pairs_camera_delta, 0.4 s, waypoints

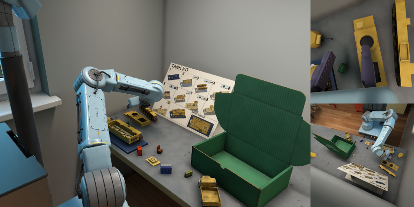R -92 4 1360, -46 31 83, 82 -22 53, 48. Camera 663, 1 -91 -41

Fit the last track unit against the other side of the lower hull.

position x=+57 y=-21 z=+110 rotation rx=-0.3 ry=+6.6 rz=+2.2
